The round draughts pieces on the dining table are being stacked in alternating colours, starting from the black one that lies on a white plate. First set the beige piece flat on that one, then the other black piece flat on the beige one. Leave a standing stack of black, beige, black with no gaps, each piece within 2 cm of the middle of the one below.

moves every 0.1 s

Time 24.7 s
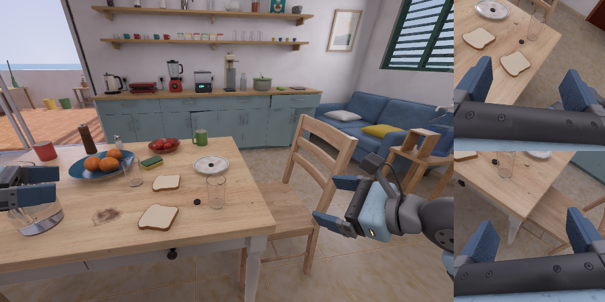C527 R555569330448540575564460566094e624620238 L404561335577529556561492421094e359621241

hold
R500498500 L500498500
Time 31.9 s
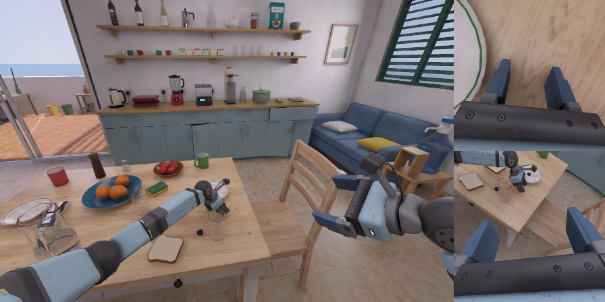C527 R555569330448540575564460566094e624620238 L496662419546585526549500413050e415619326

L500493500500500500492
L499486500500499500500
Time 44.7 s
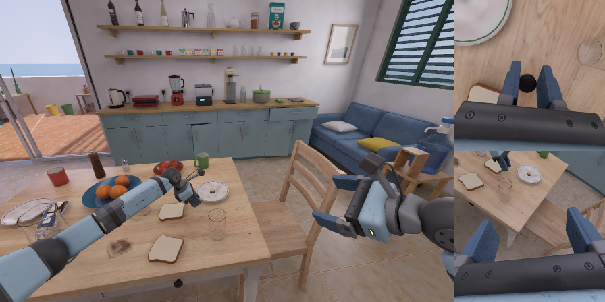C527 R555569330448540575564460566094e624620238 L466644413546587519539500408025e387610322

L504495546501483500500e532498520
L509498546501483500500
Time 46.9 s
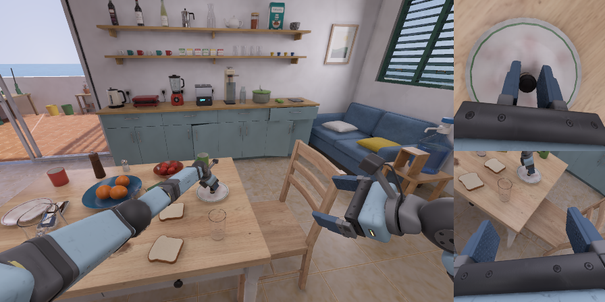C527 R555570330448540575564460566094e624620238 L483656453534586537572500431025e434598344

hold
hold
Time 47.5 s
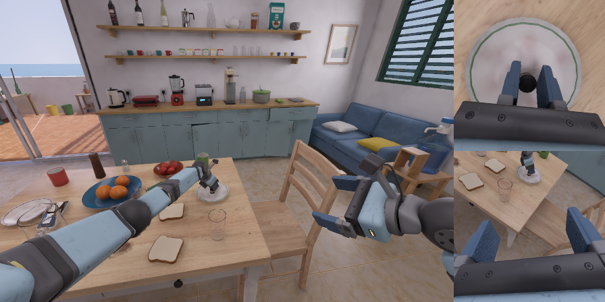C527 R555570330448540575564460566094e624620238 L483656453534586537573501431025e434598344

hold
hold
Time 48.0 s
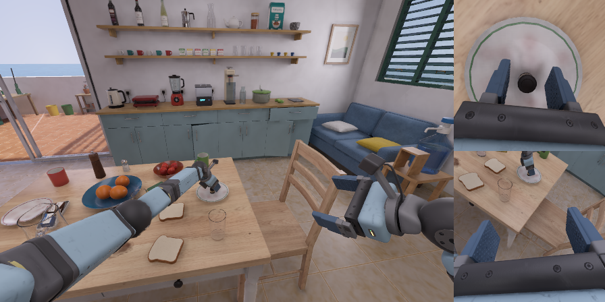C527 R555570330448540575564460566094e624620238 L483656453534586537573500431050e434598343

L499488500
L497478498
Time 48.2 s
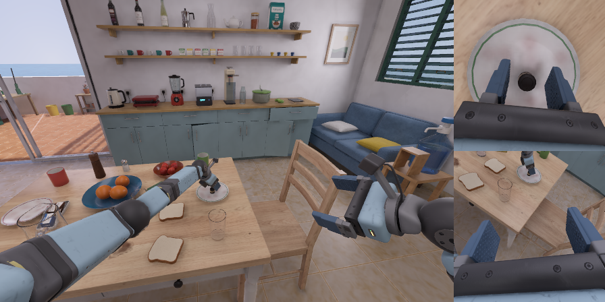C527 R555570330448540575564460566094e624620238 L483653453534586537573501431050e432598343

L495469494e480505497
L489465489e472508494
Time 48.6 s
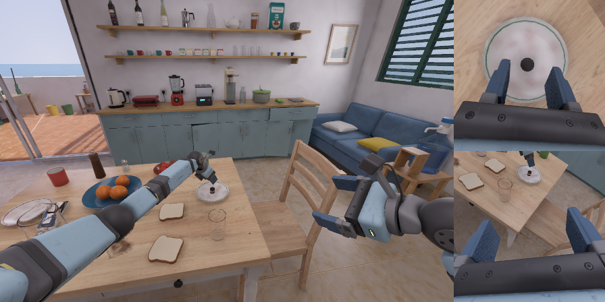C527 R555570330448540575564460566094e624620238 L479639449534586537573501431050e420601341

L486479485
L490487489
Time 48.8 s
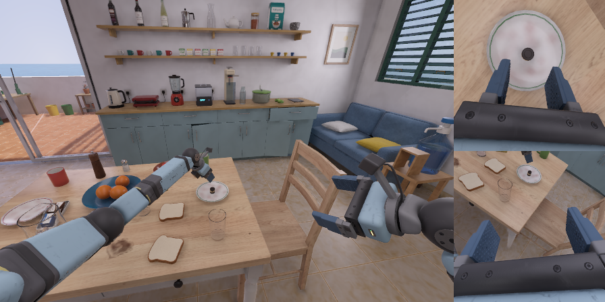C527 R555569330448540575564460566094e625620238 L475634445534586537573501431050e414602339

L494493494
L497497497
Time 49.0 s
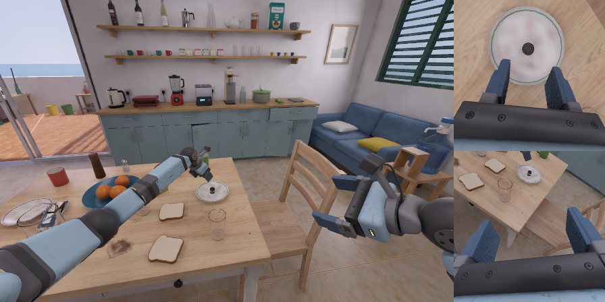C527 R555570330448540575564460566094e624620238 L474632444534586537573501431050e411602339

hold
hold
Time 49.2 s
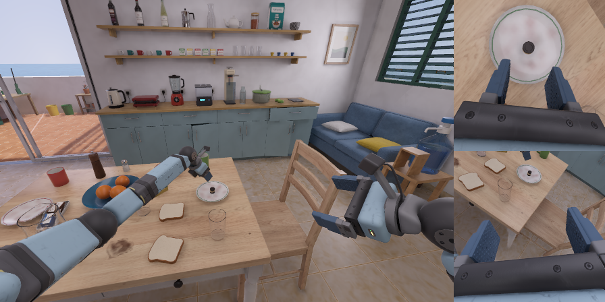C527 R555570330448540575564460566094e624620238 L474632443534586537573501431050e411602338

hold
hold
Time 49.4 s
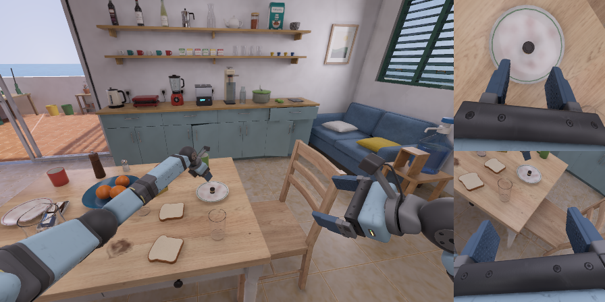C527 R555570330448540575564460566094e624620238 L474632443534586537573501431050e411602338

hold
hold
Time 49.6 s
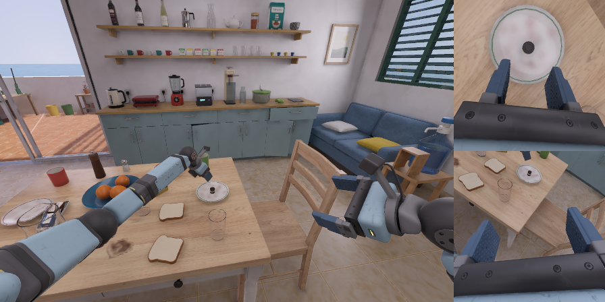C527 R555570330448540575564460566094e624620238 L474632443534586537573501431050e411602338

hold
hold
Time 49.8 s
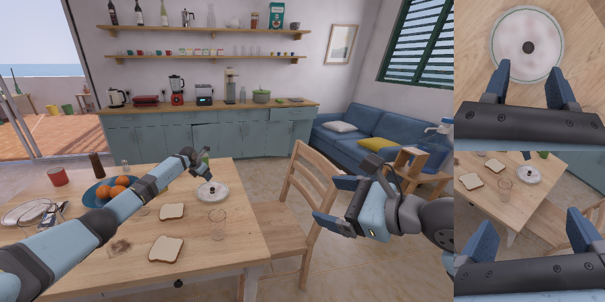C527 R555570330448540575564460566094e624620238 L474632443534586537573501431050e411602338

done
